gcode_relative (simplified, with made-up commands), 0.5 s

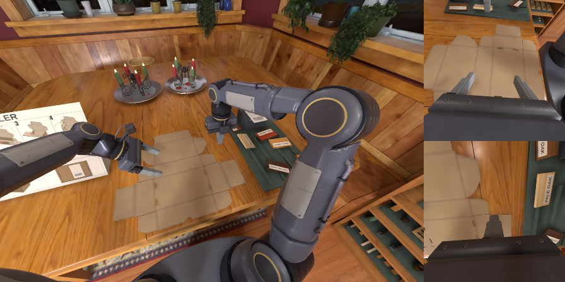R 476 -190 884, 0 0 -100, 0 -100 0, 0. L 434 66 892, 0 -67 -74, -100 -1 0, 90. Base. Head -17 46. Camera 49 -24 1357, 66 -20 -72, -29 -96 0

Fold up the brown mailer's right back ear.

T1 G91 G1 X-0.1 Y-0.1 Z-44.7
T2 G91 G1 X-0.2 Y-0.7 Z-44.5
